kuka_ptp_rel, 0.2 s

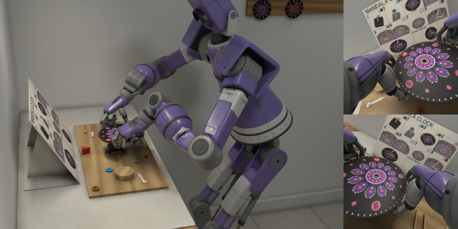R joints 52 51 -47 125 32 -67 57, 457 -129 78, 0 21 -98, 99 12 2, 35, tips 15 12 111, 15 81 112, 6 43 74, -10 40 66. L joints 61 32 -63 126 13 -92 81, 437 27 78, 4 -20 -98, -99 -13 -1, 35, tips 15 -12 111, 15 -81 112, 6 -44 74, -10 -40 66. Torso joints 444. Base. Camera 727 1611 921, -26 -88 -40, -96 27 3

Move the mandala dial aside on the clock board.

R: PTP_REL {A1 -5.29, A2 6.05, A3 3.55, A4 3.42, A5 -1.95, A6 1.19, A7 6.07}
L: PTP_REL {A1 2.10, A2 -4.57, A3 -1.45, A4 -4.17, A5 1.58, A6 2.46, A7 -4.54}
L: GRIP(33.5)
L: SET_middle({middle_x 0.0, middle_y 1.1, middle_z 0.0})
